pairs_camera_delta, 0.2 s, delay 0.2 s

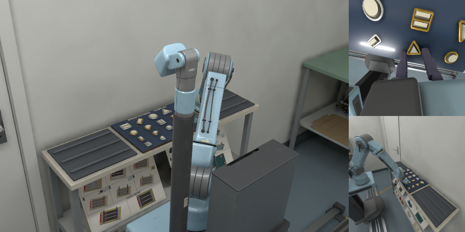R 71 49 1845, -34 69 65, 47 -47 75, 29. Base. Camera 1847, 3 -86 -51

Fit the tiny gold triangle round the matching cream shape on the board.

position x=+0 y=+2 z=+1 grip=+10
